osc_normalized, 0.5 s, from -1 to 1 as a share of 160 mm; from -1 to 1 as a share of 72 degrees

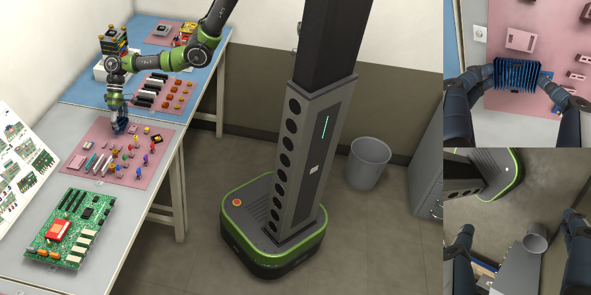R 293 -377 800, -26 18 -95, 83 -46 -31, 126, tips 0 -75 146, 12 74 147, -12 74 147. L 369 607 899, 1 -1 -100, -74 68 -2, 60, tips 0 37 145, 12 -40 147, -12 -40 147. Base. Camera -900 1022 2000, 58 -43 -70, -58 -82 2

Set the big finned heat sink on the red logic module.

[0.000, 0.000, 0.000, 0.000, 0.000, 0.000, -1.00, 0.000, 0.000, 0.000, 0.000, 0.000, 0.000, 0.000, 0.000, 0.000, 0.204, 0.185, 0.036, 0.001, 0.000, -0.087, 0.28, 0.000, 0.000, 0.000, 0.000, 0.000, 0.000, 0.000, 0.000, 0.000, 0.000, 0.000, 0.000]
